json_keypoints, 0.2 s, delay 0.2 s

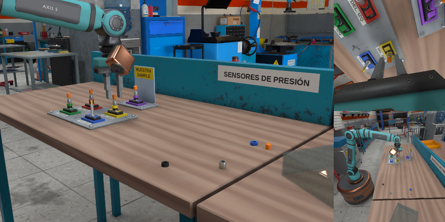R 795 199 76, 0 0 -100, 98 17 0, 28. Camera 543 -873 296, 36 90 -25, 92 -38 -2
{"arm": {"points": [794.6, 199.1, 196.3, 771.5, 194.9, 76.2, 818.7, 203.1, 76.4]}}

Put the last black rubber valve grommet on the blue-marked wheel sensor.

{"arm": {"points": [794.4, 197.7, 214.4, 771.3, 193.3, 94.4, 818.4, 201.8, 94.5]}}
